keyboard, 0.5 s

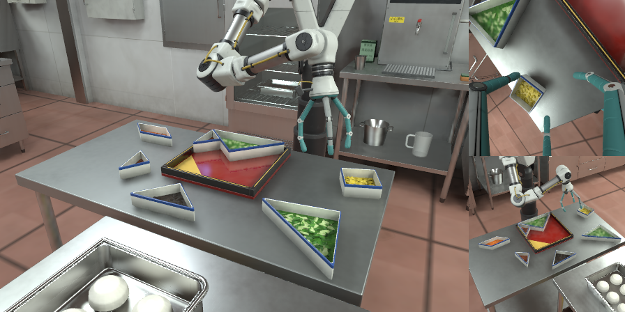R 264 434 947, 9 94 -32, 12 30 94, 130, tips 0 -71 199, 62 35 199, -62 36 199. Base. Camera 531, 0 44 90, 100 1 0

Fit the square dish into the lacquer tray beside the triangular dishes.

> d2 B 49 92 -2.1
